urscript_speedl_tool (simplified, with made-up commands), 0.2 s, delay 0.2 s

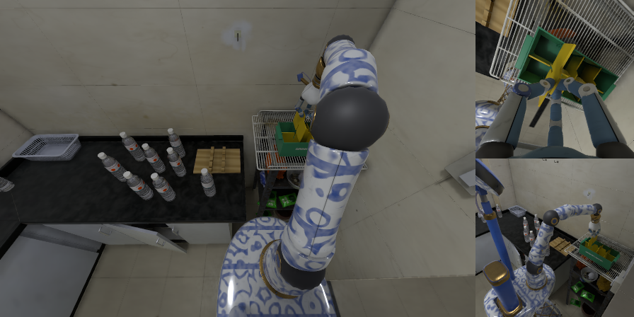R 277 404 552, 1 98 22, 100 -1 -1, 0, tips 0 -8 146, 6 6 144, -4 6 146. Base. Head 0 52. Camera 849, 0 78 62, 100 0 0

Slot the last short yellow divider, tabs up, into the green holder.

speedl(in_tool([0.004, -0.001, 0.066, 0.00, -0.22, 0.00]), a=5)
rq_move(173)
set_thumb([0.000, 0.000, 0.000])
set_index([0.000, 0.000, 0.000])
set_middle([0.000, 0.000, 0.000])
set_base([0.000, 0.000, 0.00])
set_head([0.00, 0.00])
